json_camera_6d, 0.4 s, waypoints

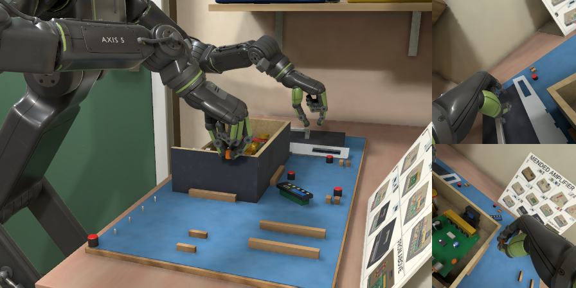R 21 10 884, 4 89 45, 99 3 -15, 3, tips 15 38 125, 24 53 126, 6 58 126, -10 41 60, -21 41 55. L 250 -59 1231, 18 96 23, -93 9 37, 8, tips 15 -31 124, 16 -64 125, 6 -44 74, -10 -40 66, -21 -39 60. Base. Camera 390, -1 -96 -29
{"right": {"position": [0.021, 0.010, 0.884], "rotation": [0.149, -0.448, 0.881, 0.988, 0.027, -0.153], "gripper": 0.003, "thumb": [0.015, 0.038, 0.125], "index": [0.024, 0.053, 0.126], "middle": [0.006, 0.058, 0.126], "ring": [-0.010, 0.041, 0.060], "little": [-0.021, 0.041, 0.055]}, "left": {"position": [0.250, -0.059, 1.231], "rotation": [-0.331, 0.275, -0.903, -0.927, 0.086, 0.366], "gripper": 0.008, "thumb": [0.015, -0.031, 0.124], "index": [0.016, -0.064, 0.125], "middle": [0.006, -0.044, 0.074], "ring": [-0.010, -0.040, 0.066], "little": [-0.021, -0.039, 0.060]}, "base": [0.000, 0.000, 0.000]}

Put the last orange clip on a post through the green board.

{"right": {"position": [0.023, -0.006, 0.886], "rotation": [-0.155, -0.448, 0.880, 0.988, -0.068, 0.139], "gripper": 0.000, "thumb": [0.016, 0.044, 0.123], "index": [0.023, 0.050, 0.125], "middle": [0.006, 0.055, 0.125], "ring": [-0.010, 0.041, 0.060], "little": [-0.021, 0.040, 0.054]}, "left": {"position": [0.251, -0.059, 1.231], "rotation": [-0.331, 0.274, -0.903, -0.927, 0.086, 0.365], "gripper": 0.008, "thumb": [0.015, -0.031, 0.124], "index": [0.015, -0.063, 0.125], "middle": [0.006, -0.044, 0.074], "ring": [-0.010, -0.040, 0.066], "little": [-0.021, -0.039, 0.060]}, "base": [0.000, 0.000, 0.000]}
